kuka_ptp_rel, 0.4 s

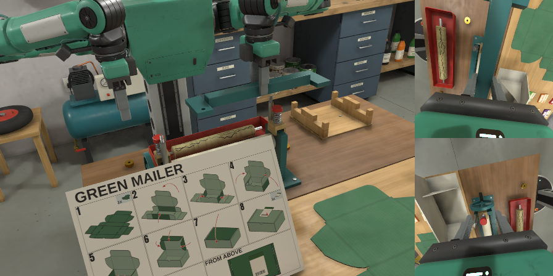R joints 107 43 -91 86 -78 101 -46, 641 -266 1097, 0 0 -100, -100 -1 0, 54. L joints 105 20 -90 77 102 -98 148, 659 71 1083, 0 1 -100, 100 1 0, 32. Torso joints 580. Base. Camera 1369 -317 1420, -82 28 -51, 36 93 -8

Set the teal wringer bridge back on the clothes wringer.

R: PTP_REL {A1 -0.03, A2 -0.02, A3 -0.02, A4 0.05, A5 -0.03, A6 -0.04, A7 0.06}
L: PTP_REL {A1 -0.45, A2 -9.99, A3 0.28, A4 -6.49, A5 -0.03, A6 0.74, A7 3.46}
L: GRIP(0.0)
